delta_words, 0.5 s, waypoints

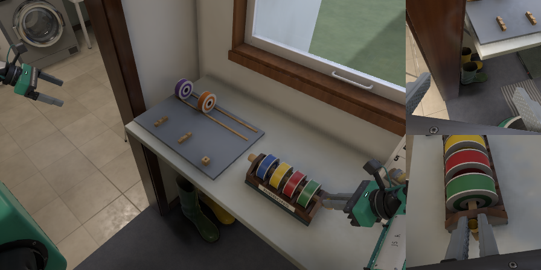R 310 655 390, -51 71 49, 69 0 73, 13. L -498 556 759, 69 68 25, 34 0 -94, 110. Camera 741, -2 71 70, 100 3 0

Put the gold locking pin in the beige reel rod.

R right 2 up 3 near 1 open 13 L right 0 tipaway 0
